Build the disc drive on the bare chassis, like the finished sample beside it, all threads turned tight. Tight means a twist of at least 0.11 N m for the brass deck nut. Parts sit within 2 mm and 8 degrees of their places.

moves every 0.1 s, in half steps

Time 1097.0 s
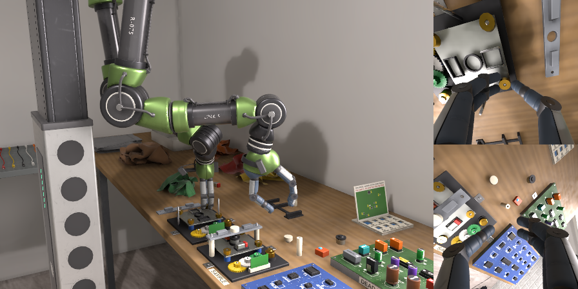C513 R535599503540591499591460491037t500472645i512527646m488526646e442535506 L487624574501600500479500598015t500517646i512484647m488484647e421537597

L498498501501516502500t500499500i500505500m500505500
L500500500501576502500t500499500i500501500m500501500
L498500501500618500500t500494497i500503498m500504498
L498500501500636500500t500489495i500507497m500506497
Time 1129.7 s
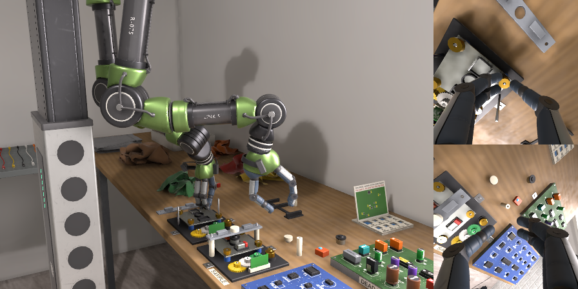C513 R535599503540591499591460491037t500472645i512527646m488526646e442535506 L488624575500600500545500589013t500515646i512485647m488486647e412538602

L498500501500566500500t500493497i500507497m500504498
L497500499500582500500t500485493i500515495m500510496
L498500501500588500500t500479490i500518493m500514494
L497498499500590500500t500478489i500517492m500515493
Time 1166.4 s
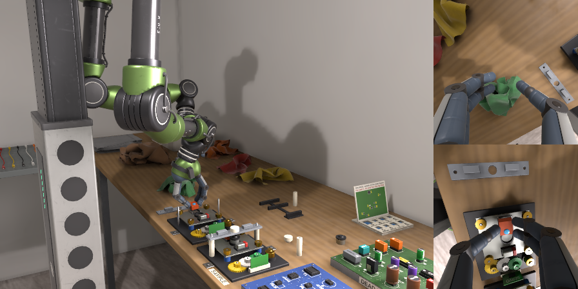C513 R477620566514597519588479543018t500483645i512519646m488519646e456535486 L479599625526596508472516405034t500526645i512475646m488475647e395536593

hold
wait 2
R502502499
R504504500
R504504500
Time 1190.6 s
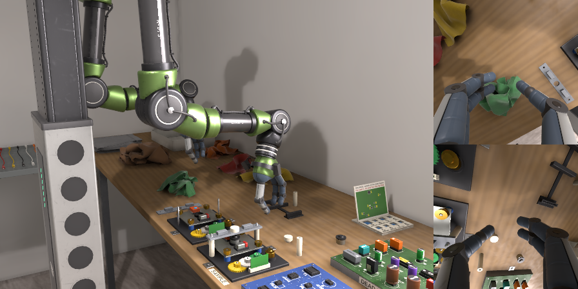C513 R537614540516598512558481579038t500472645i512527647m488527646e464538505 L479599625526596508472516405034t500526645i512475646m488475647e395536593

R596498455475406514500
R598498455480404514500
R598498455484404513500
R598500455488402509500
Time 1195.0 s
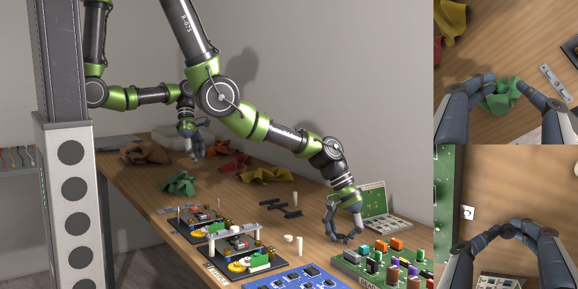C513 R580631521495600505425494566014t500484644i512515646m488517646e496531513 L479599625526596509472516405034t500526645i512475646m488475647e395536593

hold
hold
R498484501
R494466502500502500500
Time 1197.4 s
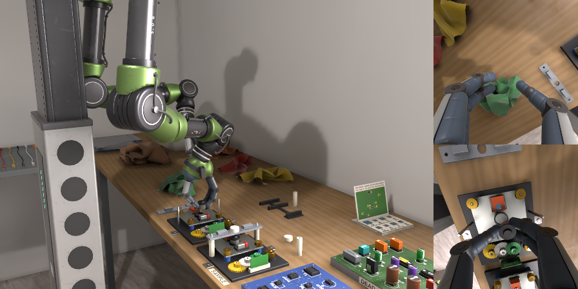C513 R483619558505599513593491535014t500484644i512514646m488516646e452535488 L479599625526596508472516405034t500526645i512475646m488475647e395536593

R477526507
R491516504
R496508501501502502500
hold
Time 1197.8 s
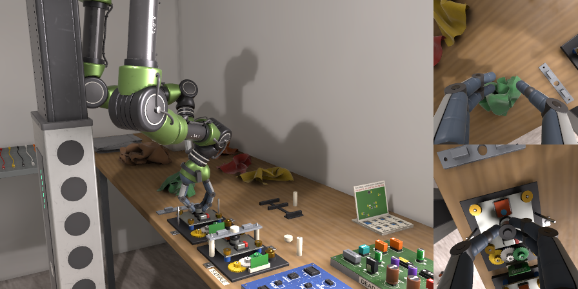C513 R481622559504599512595493532014t500484644i512514646m488516646e453536489 L479599625526596508472516405034t500526645i512475646m488475647e395536593

hold
hold
R499502503
R500504504501500502500
R500504504
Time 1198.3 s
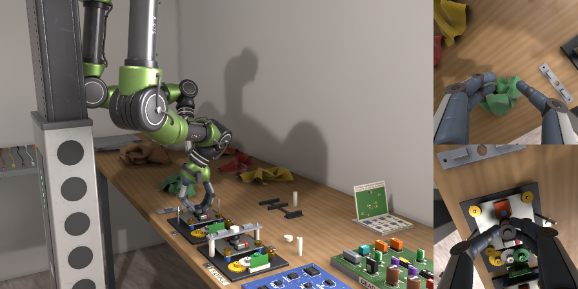C513 R481622559503599512595493532014t500484644i512514646m488516646e454536489 L479599625526596508472516405034t500526645i512475646m488475647e395536593

R499506503
R498506501
R500506500
R500504500
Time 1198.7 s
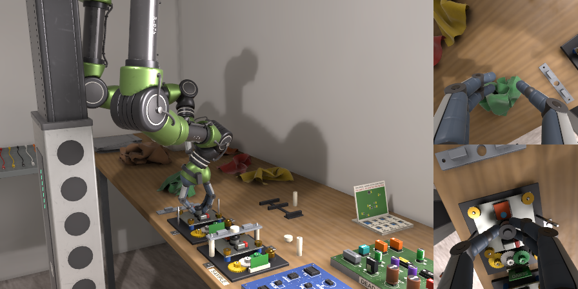C513 R481624559502599512595494532014t500484644i512514646m488516646e454536490 L479599625526596508472516405034t500526645i512475646m488475647e395536593

R499504498
hold
R500502496
hold
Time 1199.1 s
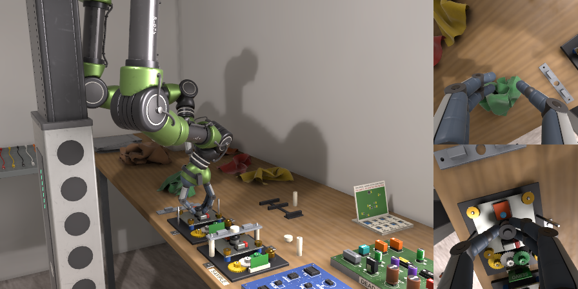C513 R481624559503599513595494532014t500484644i512514646m488516646e454536490 L479599625526596508472516405034t500526645i512475646m488475647e395536593

R499502496497500499500
R497502499493500498500
R496502501488500496500
R497502503487500494500
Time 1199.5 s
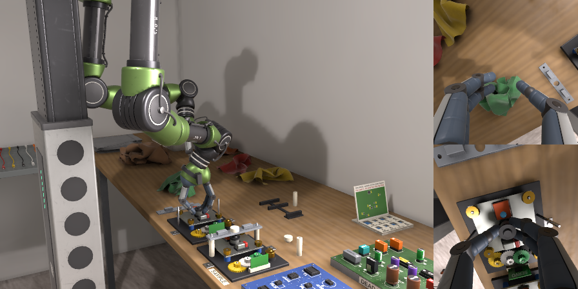C513 R481624559504600508595494532014t500484644i512514646m488516646e455536491 L479599625526596508472516405034t500526645i512475646m488475647e395536593

R497502503488500496500
hold
R498502501496500500500
hold
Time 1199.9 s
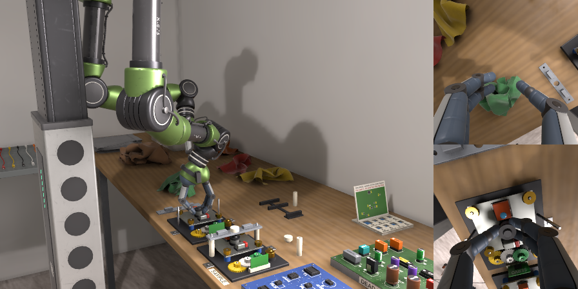C513 R481624559506600504594493532013t500484644i512514646m488516646e456537492 L479599625526596508472516405034t500526645i512475646m488475647e395536593

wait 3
Rt500508497i500492497m500491497
Rt500503499i500497499m500497499
Rt500499500i500501500m500501500
Rt500498500i500502500m500502500
Rt500497500i500503500m500503500
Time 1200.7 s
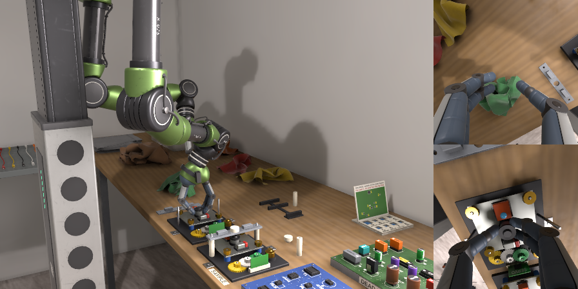C513 R481624559506600503594494532018t500482644i512515646m488518646e457537492 L479599625526596508472516405034t500526645i512475646m488475647e395536593

Rt500496500i500504500m500504500
Ri500505501
hold
Rt500500499i500502500
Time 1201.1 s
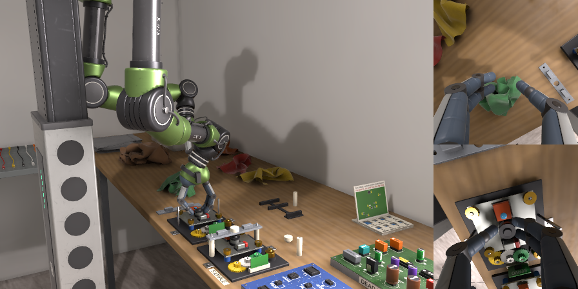C513 R481625559505600504594494532025t500478644i512519646m488522646e457537492 L479599625526596508472516405034t500526645i512475646m488475647e395536593

Rt500500501i500502500
Rt500499501i500503500
Rt500498501m500501500
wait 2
Rt500499500
R499488498
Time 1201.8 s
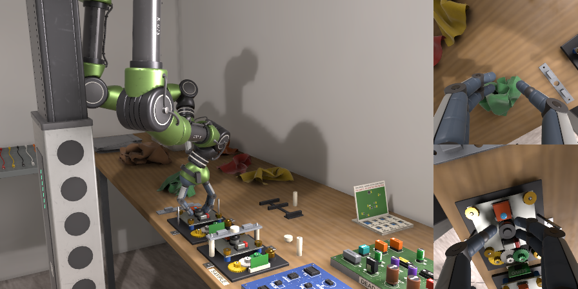C513 R481625559505600504594494532029t500477645i512522646m488523646e457537492 L479599625526596508472516405034t500526645i512475646m488475647e395536593

R499466498
R510444503500508500500
R530428512500520500500t500505499i500497500m500498500
R562432525500540500500t500503500
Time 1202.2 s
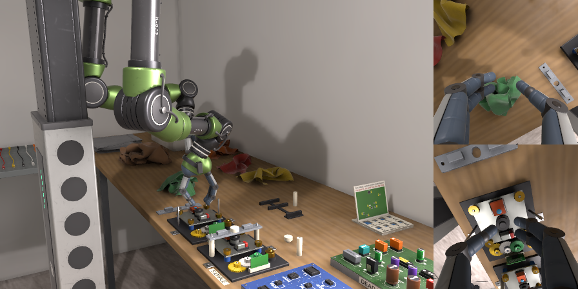C513 R484616560506600503596494526026t500478645i512521646m488522646e456536491 L479599625526596508472516405034t500526645i512475646m488475647e395536593

R595452540499562498500t500503500i500498500
R619474550499578498500t500508498i500494499m500494499
R632488556499586498500t500501500i500499500m500499500
R636494556499588498500t500506498i500495499m500496499
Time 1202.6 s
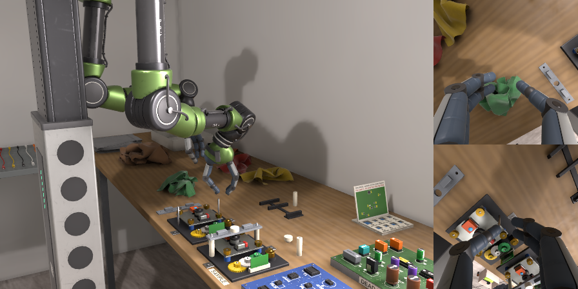C513 R503611569507600500598493483018t500483644i512518646m488518646e460538501 L479599625526596508472516405034t500526645i512475646m488475647e395536593

R636496556499590498500t500496502i500502501m500501501
R636496556499590498500t500496501
R636496556499590498500
R636496556499588498500
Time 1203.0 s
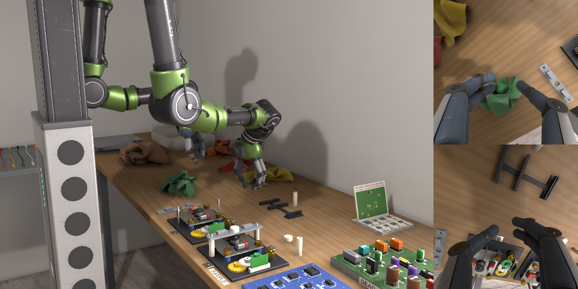C513 R526611579506600495577492437022t500480645i512519647m488519646e471537512 L479599625526596508472516405034t500526645i512475646m488475647e395536593

R636498556499588498500
R635498554499588498500
R631498554499586498500
R623498550499582498500
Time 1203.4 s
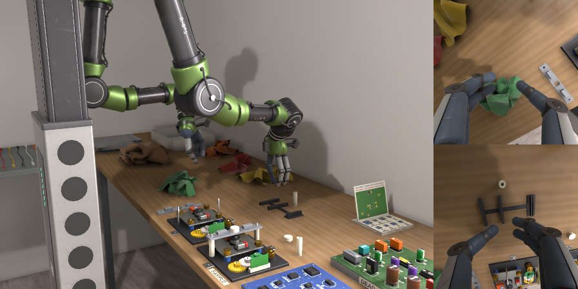C513 R548611588503600491537491408023t500479645i512519647m488519647e486533523 L479599625526596508472516405034t500526645i512475646m488475647e395536593

R611498547499572498500
R585502535499556498500
R551512521501534497500
R523516508501518497500
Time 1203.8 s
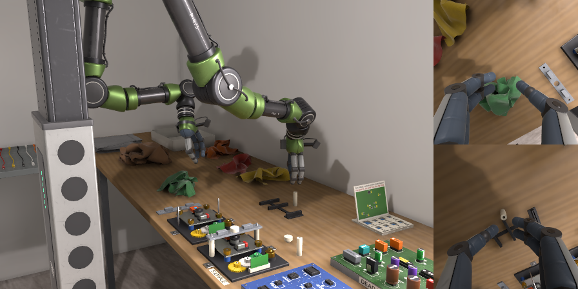C513 R561612594500600490508490401023t500479645i512519647m488519647e497527531 L479599625526596508472516405034t500526645i512475646m488475647e395536593

R507512502
R500506500
hold
hold
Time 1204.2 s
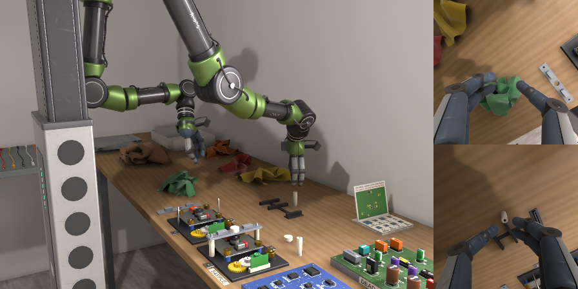C513 R562614594501600491506491401023t500479645i512519647m488519647e498527532 L479599625526596508472516405034t500526645i512475646m488475647e395536593

hold
R499516498
R499534498
R499544498
R499544498
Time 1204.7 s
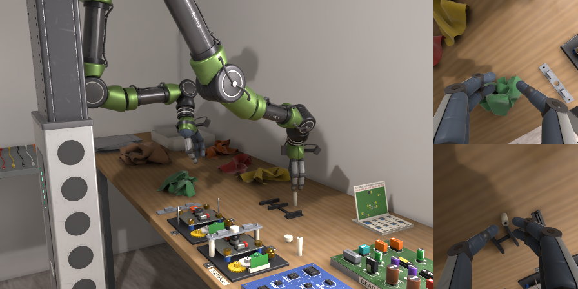C513 R562618594501600491506490401023t500479645i512519647m488519647e500526534 L479599625526596508472516405034t500526645i512475646m488475647e395536593

R499538498
R499528498t500503500i500495500m500496500
Rt500504500m500495500
Rt500504500i500495500m500495500
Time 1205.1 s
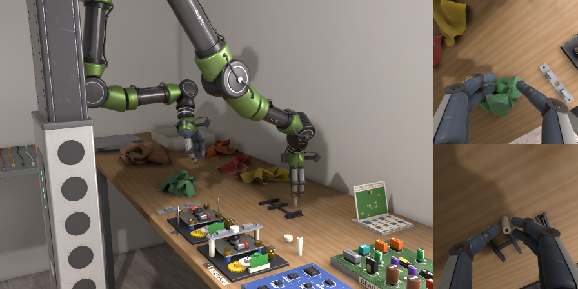C513 R562623594501600491506491401018t500481645i512516647m488517647e503523536 L479599625526596508472516405034t500526645i512475646m488475647e395536593

Rt500504500i500494500m500495500
Rt500504500i500495500m500495500
Rt500504500i500494500m500495500
Rt500504500i500494500m500495500
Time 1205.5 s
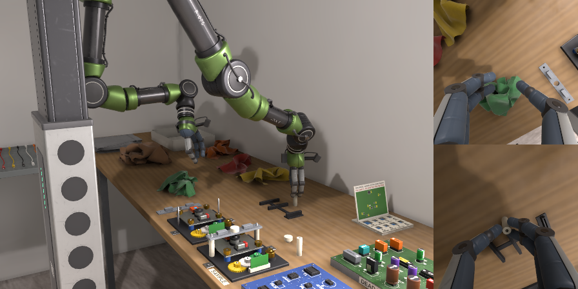C513 R562624594501600491506491401007t500486645i512510647m488511647e503523536 L479599625526596508472516405034t500526645i512475646m488475647e395536593

Rt500504500i500494500m500495500
Rt500500501i500497500m500499500
Rt500502499i500498499m500498499
hold
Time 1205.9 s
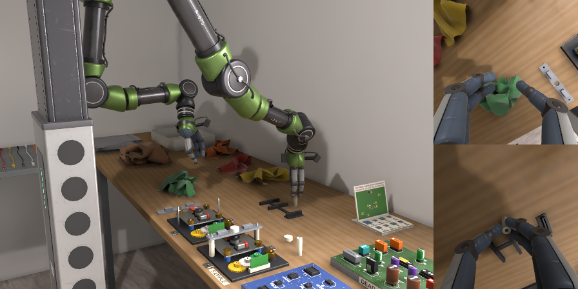C513 R562624594501600491506491401004t500487646i512508648m488509647e503523536 L479599625526596508472516405034t500526645i512475646m488475647e395536593

Rt500503498
hold
hold
R497486499
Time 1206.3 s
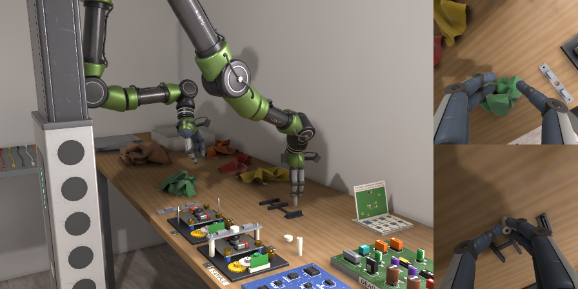C513 R562624594501600491506491401004t500487645i512508647m488509647e503523536 L479599625526596508472516405034t500526645i512475646m488475647e395536593

R497474499
R492458497
R490446496
R479440491
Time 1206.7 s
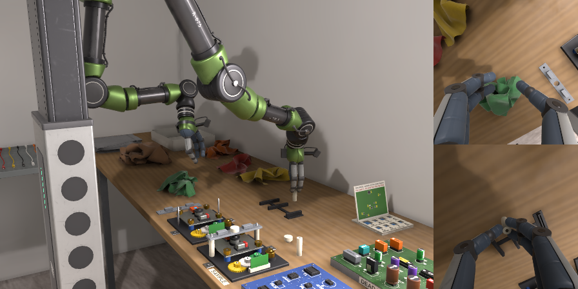C513 R561618594501600491506491401004t500487645i512508647m488509647e499526533 L479599625526596508472516405034t500526645i512475646m488475647e395536593

R469438487
R456442481
R446446476
R431454471
